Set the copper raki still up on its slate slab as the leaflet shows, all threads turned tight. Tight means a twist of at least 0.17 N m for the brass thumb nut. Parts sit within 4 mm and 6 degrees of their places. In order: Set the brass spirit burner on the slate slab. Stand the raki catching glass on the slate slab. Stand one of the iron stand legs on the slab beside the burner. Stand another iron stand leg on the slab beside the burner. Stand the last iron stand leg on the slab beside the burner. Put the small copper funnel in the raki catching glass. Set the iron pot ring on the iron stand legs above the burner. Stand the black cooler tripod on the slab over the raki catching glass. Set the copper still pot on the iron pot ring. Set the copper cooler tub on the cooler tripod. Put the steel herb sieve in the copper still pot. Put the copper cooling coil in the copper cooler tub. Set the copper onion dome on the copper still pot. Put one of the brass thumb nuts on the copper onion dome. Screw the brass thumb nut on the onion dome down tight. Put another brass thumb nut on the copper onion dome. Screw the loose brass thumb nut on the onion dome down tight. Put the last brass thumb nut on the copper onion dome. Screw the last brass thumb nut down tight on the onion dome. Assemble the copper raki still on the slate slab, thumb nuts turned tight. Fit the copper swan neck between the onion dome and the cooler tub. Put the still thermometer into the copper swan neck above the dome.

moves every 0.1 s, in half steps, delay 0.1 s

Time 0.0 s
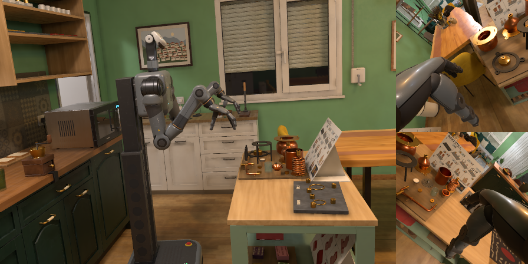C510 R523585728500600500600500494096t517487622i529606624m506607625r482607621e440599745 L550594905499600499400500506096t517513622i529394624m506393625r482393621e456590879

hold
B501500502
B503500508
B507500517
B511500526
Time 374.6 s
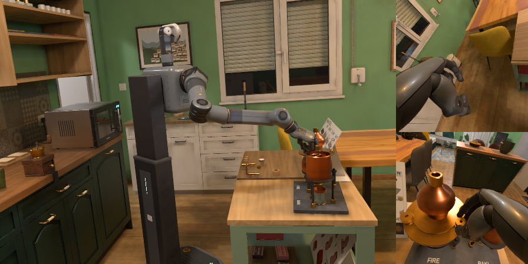C510 R615608662522591535582502443016t515531623i525563624m506563623r487540563e494553657 L489568906500600499418499442017t517477608i526431609m506456575r487460567e411575856

R495496508500604500500t504516495i499493498m500492498r500500497e536592574
R497496510500606500500t503512497i500495499m500494498e565572572
R500502511500606500500t502508498i500496499m500495498r500501497e590558576
R502504510500596500500t502506499i500497500m500497499e596544576
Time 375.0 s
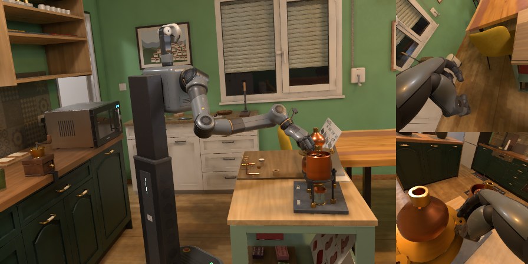C510 R615608663540591510523501403017t516531623i525564624m506564625r487540559e500573672 L489568906500600499418499442017t517477608i526431609m506456575r487460567e411575856

R501504508499560503500t502504499i500498499m500498499e567522548
Rr500501500
Rt502503499i500498499
Rt501505499i500496499m500495499r500501501
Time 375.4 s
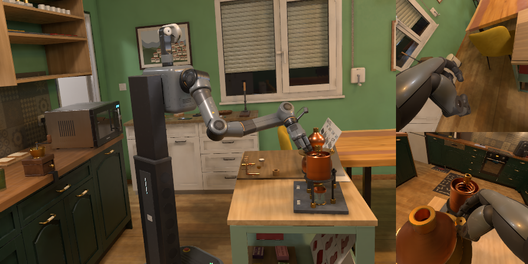C510 R615608663541591490478500403018t516530623i525566625m506565625r487541558e513578682 L489568906500600499418499442017t517477608i526431609m506456575r487460567e411575856

Rt501505499m500496499r500500501
R500502500500498500500t500502500i500499500m500499500r500499500
R499504498500492500500t500499500i500501500m500501500
R497504499500476500500t500499500i500502500m500502500r500500499
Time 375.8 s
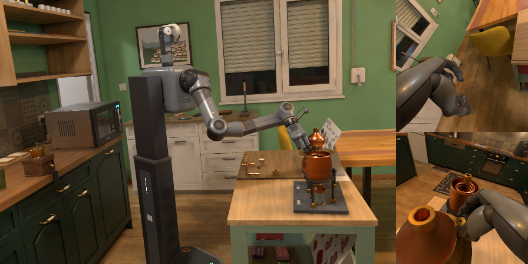C510 R615608663540591491478500402018t517530623i525565624m506564624r487542558e513578682 L489568906500600499418499442017t517477608i526431609m506456575r487460567e411575856

R499502496501456502500t500498500i500503500m500503500
R500500494503428501500t500498500e431468444
R501496491502406499500m500502500
R501496491501396497500i500499500e426430427
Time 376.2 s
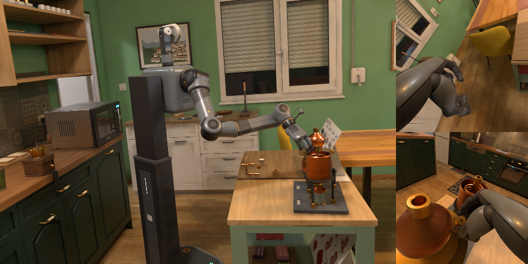C510 R615609663540592505510501401023t517528623i525568624m506567624r487542558e503575675 L489568906500600499418499442017t517477608i526431609m506456575r487460567e411575856

R501496491501398497500t500499500i500499500m500501500r500499502e452414426
R504494494499408498500t500498500r500499505e481406430
R509494497500418500500r500498506
R509494497502426499500i500501500r500499506e527414456
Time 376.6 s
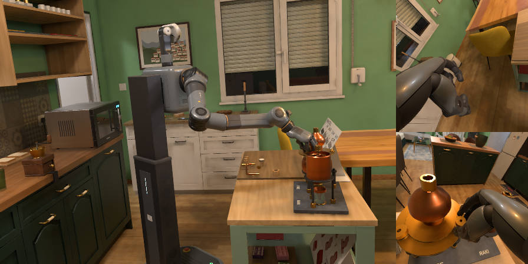C510 R615608662527591531574501433025t517527623i525568624m506568624r487541559e493558660 L489568906500600499418499442017t517477608i526431609m506456575r487460567e411575856

R505498496502432499500r500500504e538438475
R502504495500434500500r500500503
R501502497499442498500
R503498501501464497500r500500501
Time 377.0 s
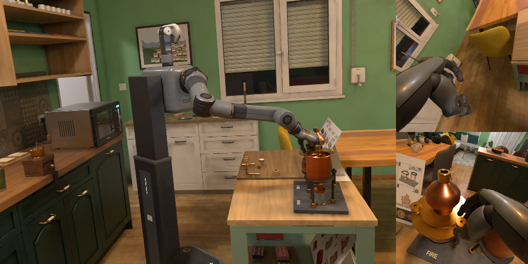C510 R615608661508591541598502478027t517525623i525569624m506568624r487540566e500544654 L489568906500600499418499442017t517477608i526431609m506456575r487460567e411575856

hold
hold
hold
hold
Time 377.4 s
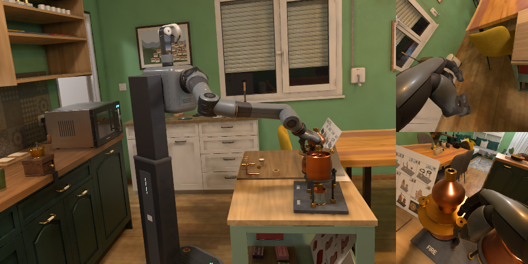C510 R615608662502591542600501494027t517525623i526569624m506568624r487540567e504544654 L489568906500600499418499442017t517477608i526431609m506456575r487460567e411575856

hold
R499502498500502500500t500504500i500496500m500495500
R499502498500508500500
R500498500500520500500i500496500m500496500
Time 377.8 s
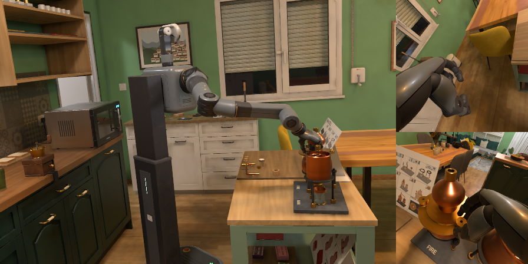C510 R615608661502591542600501493025t517526623i525568624m506568624r487540567e504544654 L489568906500600499418499442017t517477608i526431609m506456575r487460567e411575856

R499496503500534500500t501509498i500496499m500496498r500500499
R499496503500548500500t502522493i499491497m500491496r500500497e464512500
R497494503500556500500t504529488i499487495m500488494e459552517
R499492503500562500500t504525490i499489496m500490495r500500497
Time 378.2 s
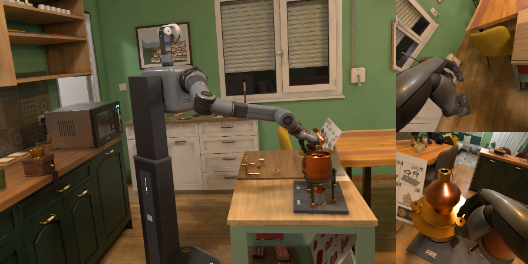C510 R615608661509591541597501475019t516529623i525564624m506564624r487540566e499544653 L489568906500600499418499442017t517477608i526431609m506456575r487460567e411575856

R499494503500574500500t504523492m500489496r500500497
R497494503499588498500t504521493i499490497m500490496r500500497
R496496506499598498500t504519494i499491498m500491497r500500497
R495496510499604498500t504516495i499493498m500493497r500500497e546584575
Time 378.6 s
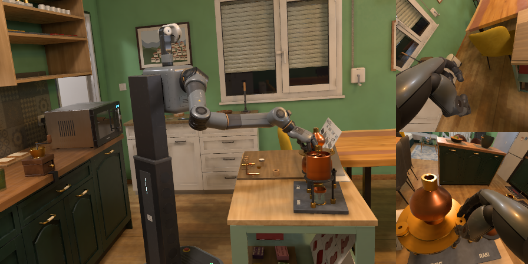C510 R615608662530591529567502426016t516531623i525564624m506563624r487540562e493562663 L489568906500600499418499442017t517477608i526431609m506456575r487460567e411575856

R495496510498606501500t503513497i500495499m500495499e574564573
R499502509498606501500t503509498i500496499m500496499r500501498e597550578
R503502508500584500500t502507498m500497499r500501498e587532564
R500502506501542502500t502506499i500497499
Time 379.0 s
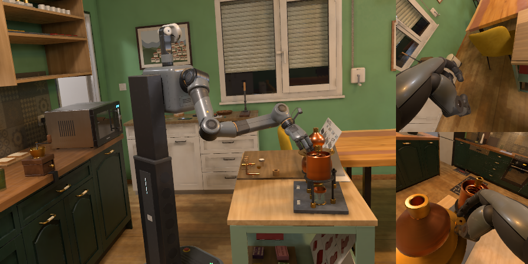C510 R615608663541591503506501400017t516530623i525564624m506564624r487540559e507577679 L489568906500600499418499442017t517477608i526431609m506456575r487460567e411575856

R501502502501512502500t502504499i500497499m500497499r500501499
Rt502505499i500495499m500495498
Rt502507498r500501500
R500502500501498502500t501504499i500498499m500498499
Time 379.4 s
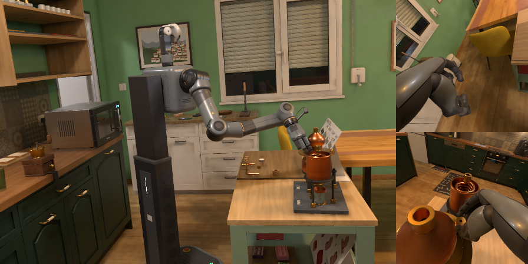C510 R615608663541591491478500403018t517530623i525565624m506564624r487542557e513579683 L489568906500600499418499442017t517477608i526431609m506456575r487460567e411575856

R499502498501496502500t499500500i500501500m500501500r500499500
R499502496500486500500t500499500m500502500r500499500
R499502496500470500500t500498500i500502500m500502500
R500500494500444500500t500498500i500502500m500503500
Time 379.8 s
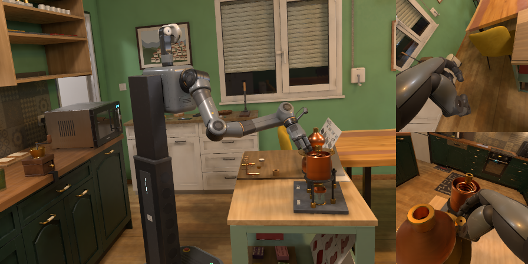C510 R615608663541591493483500402020t517529623i525566625m506565624r487541557e511579682 L489568907500600499418499442017t517477608i526431609m506456575r487460567e411575856

R501498491500418500500t500498500i500503500e423460436
R501496491500402500500i500501500m500502500e421440424
R501496491502396499500e436424423
R504496492501400497500t500499500r500500502e463412428
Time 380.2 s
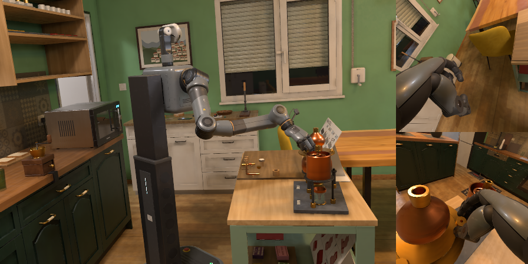C510 R615609662537591515536501407025t517527623i525569625m506568624r487541557e497571670 L489568906500600499418499442017t517477608i526431609m506456575r487460567e411575856

R507492495501412497500r500499503
R509492497500422500500t500499500r500499505e518402444
R508496497500428500500t500499500r500499505e531424463
R504502494502432499500r500500505e539446479
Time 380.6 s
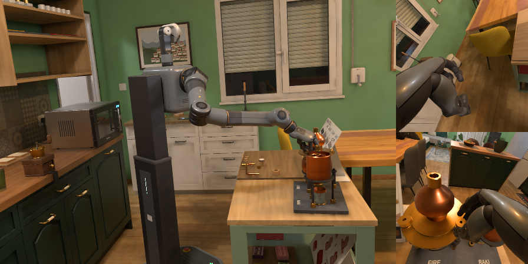C510 R615608662520591536586501449026t517526623i525568625m506569624r487540560e495551657 L489568906500600499418499442017t517477608i526431609m506456575r487460567e411575856

R502504495502434499500
R501500497499450498500
R503498501499476498500r500500501
Rr500500501
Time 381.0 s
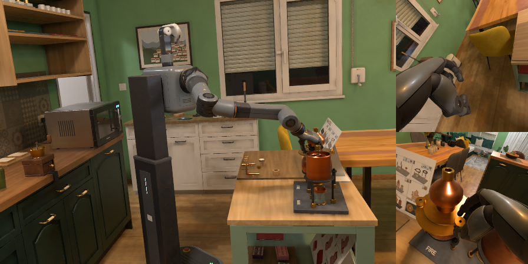C510 R615608661503591542600501491026t517525623i525568625m506569624r487540565e503545654 L489568906500600499418499442017t517477608i526431609m506456575r487460567e411575856

Rr500500501
Rr500500501
hold
Rt500503500i500497500m500498500r500500501
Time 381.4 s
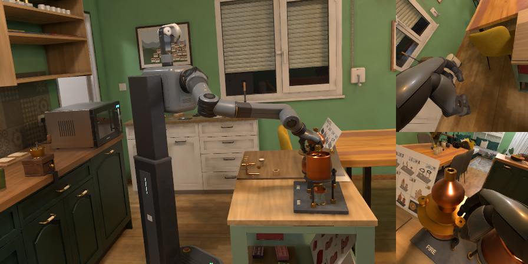C510 R615608661502591542600500494027t517525623i525568625m506569624r487540566e504545655 L489568906500600499418499442017t517477608i526431609m506456575r487460567e411575856

R498500501500502500500t500504500i500496500m500496500
R498500501500508500500t500504500
R498498501501522502500t500504499m500499500
R499496503501536502500t502515496i500494498m500495498r500500498
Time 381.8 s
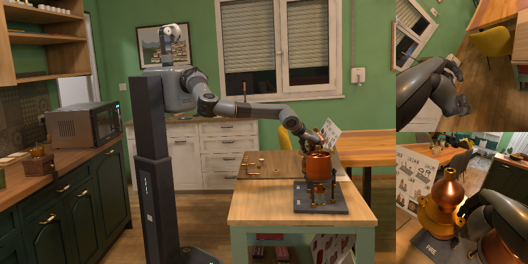C510 R615608661503591542600501491021t517527624i525565625m506565624r487540567e503545654 L489568906500600499418499442017t517477608i526431609m506456575r487460567e411575856

R499496504500550500500t502518494i499492497m500494497r500500497e461520504
R499494503499560498500t502512496i500495498m500497498e455564523
R499492503499566498500t503515495i499493498m500496498r500500497
R499494503499578498500t504518494i499491497m500494497r500500497
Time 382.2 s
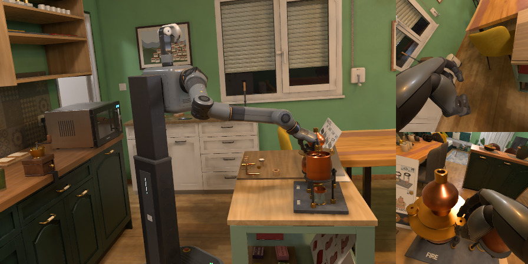C510 R615608662516591538591502459017t516530623i525564624m506564623r487540564e496549655 L489568906500600499418499442017t517477608i526431609m506456575r487460567e411575856

R497496503499592498500t504523492i499488496m500491497
R496496506499602498500t505526490i499487495m500490496r500500497e526594576
R495496510500606500500t505525491
R497498510500606500500i499486496m500489496r500500497
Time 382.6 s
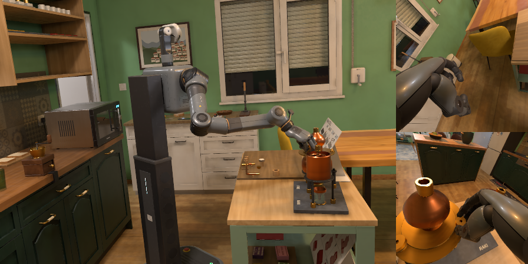C510 R615608662535591521548501412016t515531622i525564624m506563623r487540561e495569669 L489568906500600499418499442017t517477608i526431609m506456575r487460567e411575856

R501502508500606500500t505523492m500490497r500501497e599548579
R503502508498576501500t505521493i499488497m500491497e580524556
R501502504499534503500t504518494i499490497m500493498
R501502502501508502500t504513496i499492497m500495498r500501499
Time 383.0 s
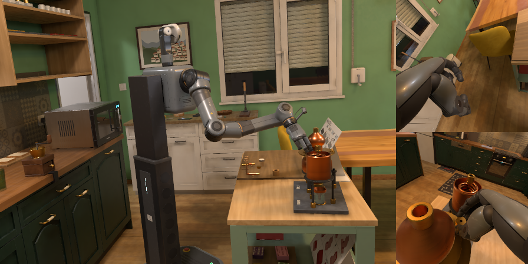C510 R615608663541591494485500401016t516531623i525564624m506564623r487541558e512579683 L489568906500600499418499442017t517477608i526431609m506456575r487460567e411575856

R500502500t503510498i499494498m500496499
Rt502507498i500495498m500497499r500501499
R500502500t501504499i500498500m500499500
R499504498500496500500t500501499i500500501m500501500r500499501
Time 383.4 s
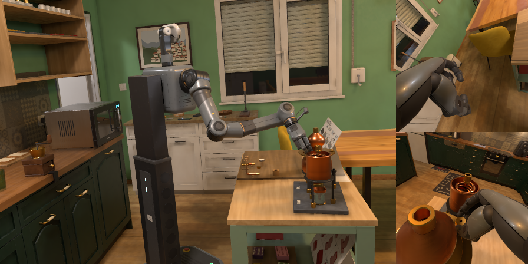C510 R615608663540591491478500403017t517530623i525564624m506564623r487542557e513580684 L489568906500600499418499442017t517477608i526431609m506456575r487460567e411575856

R499504496500482500500t499500500i500501500r500499501
R499502496500466500500t500499500i500501500m500502500
R500500494502440499500t500498500i500502499m500502500
R499498492503412501500t500498500i500502500m500503500e421458431
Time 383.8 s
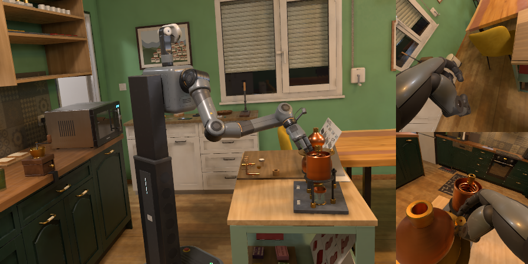C510 R615609663541591494487500401020t516529623i525566625m506565623r487541557e509579682 L489568907500600499418499442017t517477608i526431609m506456575r487460567e411575856

R499496492500398500500e422438420
R501496491499396498500m500501500e440422422
R504496494501404497500t500499500m500499500r500500502e469412428
R508494497502416499500t500499500m500499500r500499503
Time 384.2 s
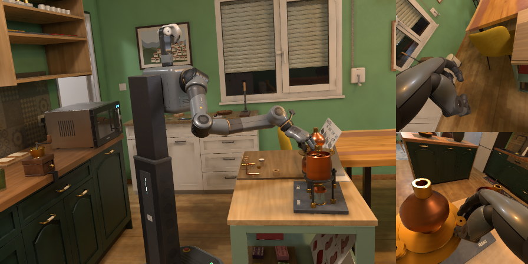C510 R615609662535591520548501412024t516527623i525568625m506568624r487541557e494567667 L489568906500600499418499442017t517477608i526431609m506456575r487460567e411575856

R509494497502424499500t500498500m500500501r500499505
R508498497500428500500m500501501r500499506
R503502497500434500500r500500505e545424473
R502504495500438500500r500500504
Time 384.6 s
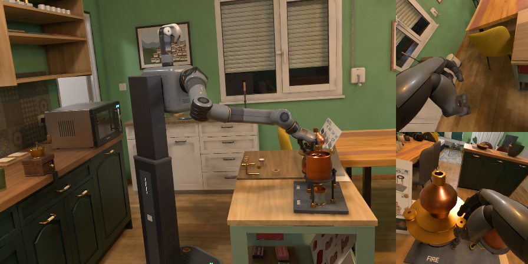C510 R615608662514591539593502462026t516526623i525568625m506568624r487540562e497546654 L489568906500600499418499442017t517477608i526431609m506456575r487460567e411575856

R501500497501454497500
R501498502501478497500
R499500503500494500500t501500501m500501500r500500501
hold
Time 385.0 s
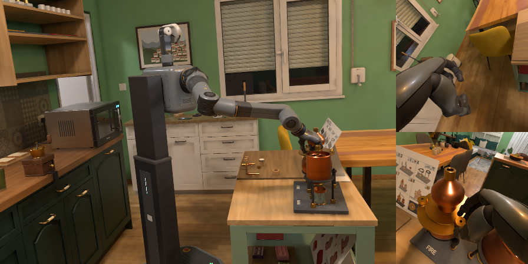C510 R615609661503591542600500493026t516525623i525568625m506568624r487540566e504543654 L489568906500600499418499442017t517477608i526431609m506456575r487460567e411575856

hold
hold
R499500498500502500500t500504500i500496500m500497500
R499500498500508500500t500506499i500497500m500498500
